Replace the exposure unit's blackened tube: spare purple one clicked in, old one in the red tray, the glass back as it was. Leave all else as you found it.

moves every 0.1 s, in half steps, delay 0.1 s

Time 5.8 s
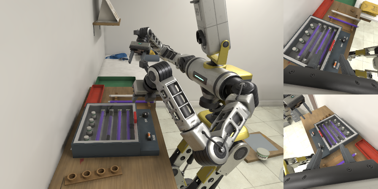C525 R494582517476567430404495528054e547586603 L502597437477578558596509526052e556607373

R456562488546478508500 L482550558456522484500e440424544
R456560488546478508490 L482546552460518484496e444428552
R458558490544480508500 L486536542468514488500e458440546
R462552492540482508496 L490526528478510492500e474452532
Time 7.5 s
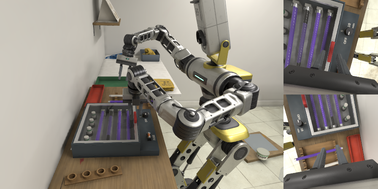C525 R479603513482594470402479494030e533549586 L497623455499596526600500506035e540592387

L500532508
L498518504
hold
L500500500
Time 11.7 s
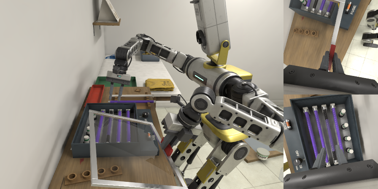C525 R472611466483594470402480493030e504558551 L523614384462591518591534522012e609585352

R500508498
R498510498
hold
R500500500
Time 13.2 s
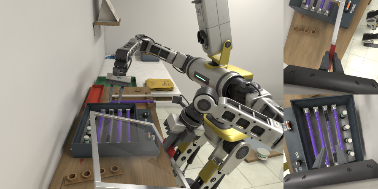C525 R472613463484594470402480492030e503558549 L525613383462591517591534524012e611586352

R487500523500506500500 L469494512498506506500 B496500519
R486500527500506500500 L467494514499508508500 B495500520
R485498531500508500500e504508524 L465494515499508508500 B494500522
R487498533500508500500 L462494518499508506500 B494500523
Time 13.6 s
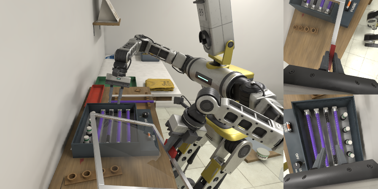C525 R472613462484594470402481491030e502558548 L526614382461591517591534525012e612588353

R484500534500508500500 L459494519499508506500 B494500524
R483500536500508500500 L457494520499508508500 B495500524
R484500538500510500500 L456494520497508508500 B494499524
R483500538500510500500 L456492521497508506500 B494499524
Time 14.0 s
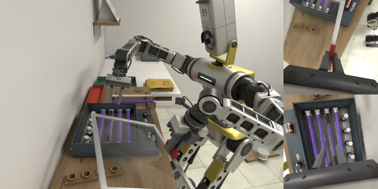C525 R472613460484594469402481490030e500560547 L527614381461591516590534526012e613591356

R482500539500510500500 L455492522499510506500 B494500523
R484498537500510500500 L457494520498510508500 B495500523
R486498536500508500500e505510530 L459496517499508506500 B495500522
R485500537500508500500e505512530 L458494520499508506500 B495500522
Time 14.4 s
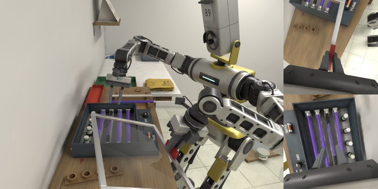C525 R472612460484594469402481490030e500560547 L527614381461591516590534525012e613591358

R484502537500508500500e507508529 L459492520498508508500 B495500520
R486500535500508500500e507506527 L462494518498508508500 B495500519
R488498534500508500500 L463494518500508506500 B495500517
R488498532500508500500 L467494519500508506500 B496500515
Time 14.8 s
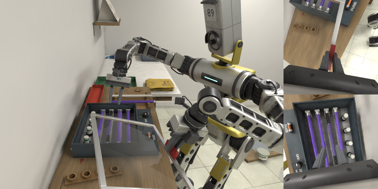C525 R472613461484594469402481490030e499562548 L527614381461591516591534525012e614591362

R490500530500508500500 L469494517498506506500 B497500513
R491500527500506500500 L472494514497506508500 B498500511
R492500523500506500500 L476494513 B498500508
R495498519 L481494512498504506500 B498500506
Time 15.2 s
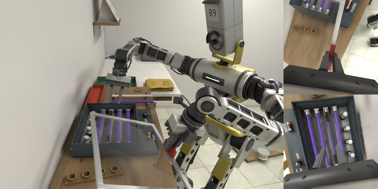C525 R472613463484594469402481492030e499563549 L525614382461591517591535524012e613591364

R496498518500504500500 L486494510498504506500 B499500504
R497500514 L489494507
R498500510 L492494505500502506500
R499500508 L493494506
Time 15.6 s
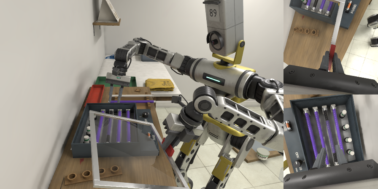C525 R472613465484594470402481493030e500563551 L524614384462591517591534523012e611591365

R500500506500502500500
hold
R502498501 L498494499
hold
hold
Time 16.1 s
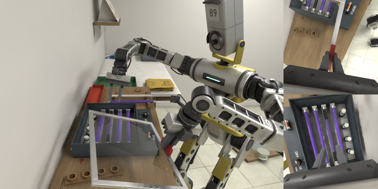C525 R471613465484594470402481494030e500564552 L523614384462591518591534522012e610591366

hold
L502496501 E497502
E479511
E452525
E429537
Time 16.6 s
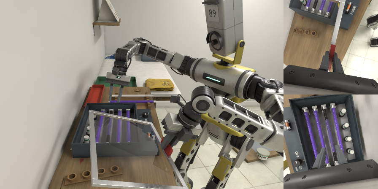C525 R472613465484594470402481494030e500563552 L523614384462591517591534522012e610591366

E425539
E444529
hold
hold
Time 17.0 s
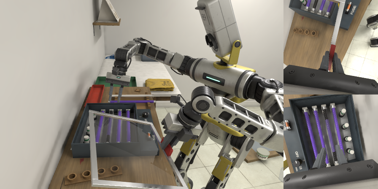C525 R472613465484594470402481494030e500563552 L523614384462591518591534522012e610591366

hold
hold
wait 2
R498516494500500500479
R494536484500500500490e496490482
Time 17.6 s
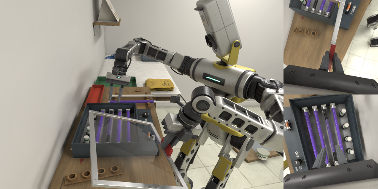C525 R471613465483594470402481494030e500564551 L523614384462591518591534522012e610591366

R490558474e494484470
R488568470500500502509e492484460
R486574470e490488452
R488568472e492486450
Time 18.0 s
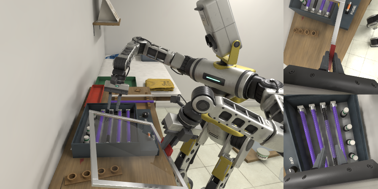C525 R470624461483594470402481494029e499561546 L523614384462591517591534522012e610591366

R490558478e494490456
R492548482e494496462
R492540488e494502472
R494532490
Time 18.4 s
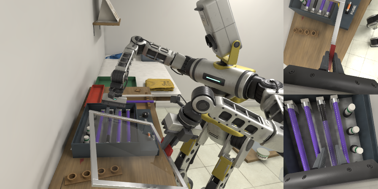C525 R467637455483594470402480494029e497559536 L523614384462591517591534522012e610591366

R498518496
R500504498
hold
R500498500500500500471
hold
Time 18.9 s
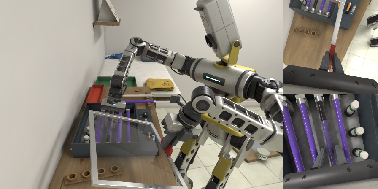C525 R466641454483594470402480494029e496560533 L523614384462591518591534522012e610591366

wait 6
R498498500
hold
hold
R498488500
R498474500
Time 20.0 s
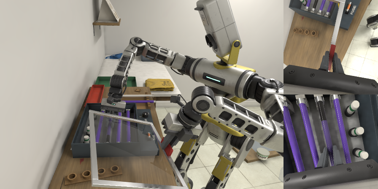C525 R466641454483594470402481494014e496560533 L523614384462591518591534522012e610591366

R498450500
R500438504
R498424512
R492418528
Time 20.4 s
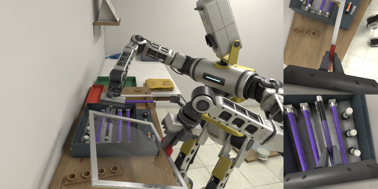C525 R466632454483594470402480494014e498557535 L523614384462591518591534522012e610591366

R477438560500500498500e514498558
R463470592e513520578
R455492612500500498500e515530584
R455498614500500498500e519532580
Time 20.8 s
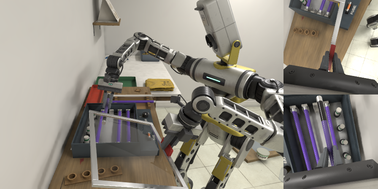C525 R461620466484594470402481494014e501556547 L523614384462591518591534522012e610591365

R457498614e521534572
R457500614502500498500e523532562
R455500614502500498500e524532554
R455500614e520532544
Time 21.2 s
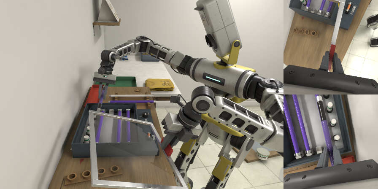C525 R452620490485594470402482494014e505563563 L523614384462591518591534522012e610591365

R455498614500500498500e520528538
R457500614e514524528
R457500612500500498500e512518520
R457502612502500498500e506514510
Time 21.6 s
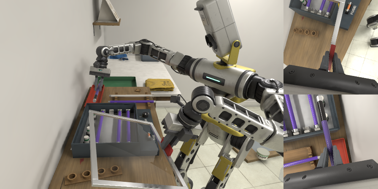C525 R441620517487594469401484494014e510570572 L523614384462591518591534522012e610591365

R459510608502500498500
R463526600
R473546582
R481558562
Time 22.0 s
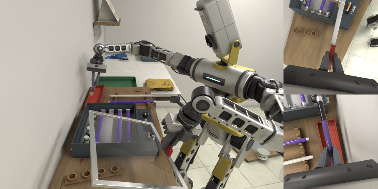C525 R433622537488595470401486494014e510572572 L523614384462591518591534522012e610591365

R490556540e494502494
R496544524500500500500e492498492
R500522510
R502508504
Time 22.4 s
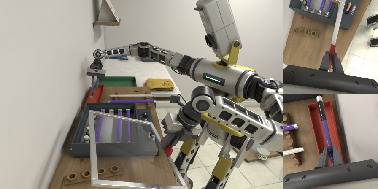C525 R431634547489595470401486493014e509573571 L523614384462591517591534522012e610591366

hold
hold
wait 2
R500516500
R500532502e492498492
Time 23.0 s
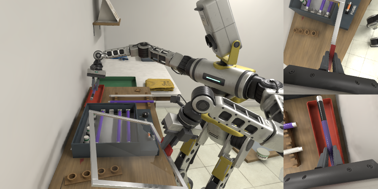C525 R431634547488595470401486493014e509573571 L523614384462591518591534522012e610591366

R500540504e492496490
R500536502500502500500e492498490
R502534502e494502492
R500526502500500500511e496502492
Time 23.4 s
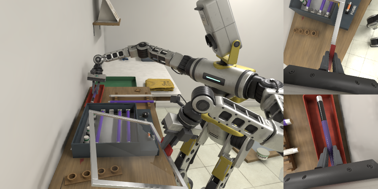C525 R431642547489595470401486494014e507573569 L523614384462591517591534522012e610591366

R500516502
hold
hold
hold
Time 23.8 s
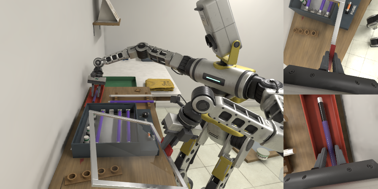C525 R431646547489595470401486494025e506573568 L523614384462591518591534522012e610591366

hold
hold
R500476500
R502452500500502500500
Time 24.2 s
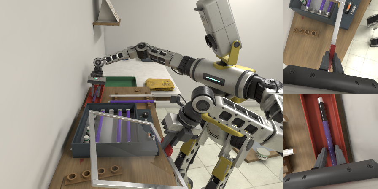C525 R431646547489595470401486494025e507573568 L523614384462591518591534522012e610591366

R508428496500508500500
R520420492500514500500
R534436484502526500500e546512554
R548462476502538500500e551560564
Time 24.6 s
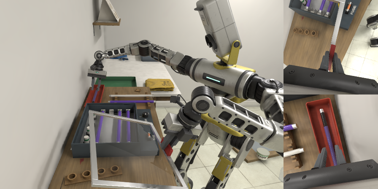C525 R433631546486595471401486501025e513571576 L523614384462591518591534522012e610591366

R554474470500546502500
R558476468502552502500
R560476469502556502503
R564478471502558502500
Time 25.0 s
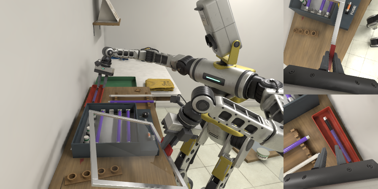C525 R445625540477595479407485535025e521593584 L523614384462591518591534522012e610591366

R566478471502558502500
R568480471502556502500
R568480471502556500500
R568480469500556500500
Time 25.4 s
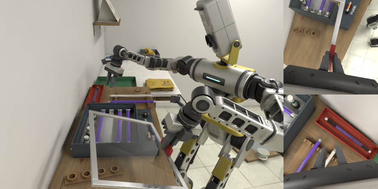C525 R459621533468594492430482569028e523599584 L523614384462591518591534522012e610591366

R568478469500556500500
R570480469500556500500
R570480469500556500500
R568480471500554500500
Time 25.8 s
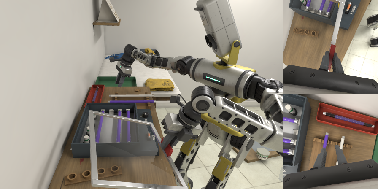C525 R474616526467594506463481591028e520590583 L523614384462591517591534522012e610591366

R558484476500546500500
R544490482500534498500
R526494488500522498500
hold
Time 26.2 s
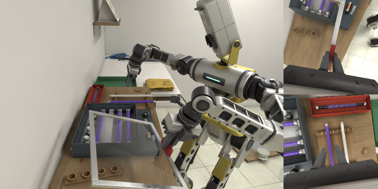C525 R485613522469594516492480598028e518575581 L523614384462591517591534522012e610591366

R504498500
R502500502
hold
R502510502
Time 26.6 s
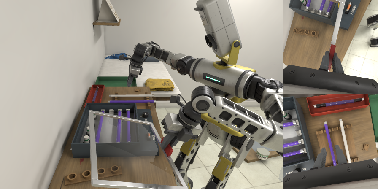C525 R486613521470594517494480598028e518574581 L523614384462591518591534522012e610591366

R508526504
R518548506
R524568508
R526578510e516578510
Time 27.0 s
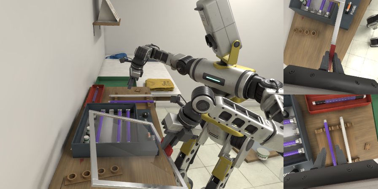C525 R488620522470594517494480598028e519584583 L523614384462591518591534522012e610591366

R526582512e524576510
R518574512e528562512
R506564510
R496550508
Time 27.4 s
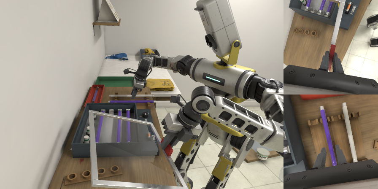C525 R492635524470594517494480598028e523595585 L523614384462591518591534522012e610591366

R492540508
R492526506
hold
R500502500
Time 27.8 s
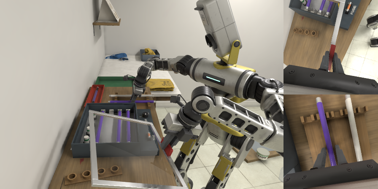C525 R491644526470594517494480598028e526600586 L523614384462591518591534522012e610591366

hold
R500500500500500500472
hold
hold
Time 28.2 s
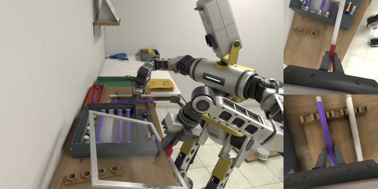C525 R491644526470594517494480598014e526600586 L523614384462591518591534522012e610591366

hold
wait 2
R502478500
R500456500500498500500
R498434494500494500500
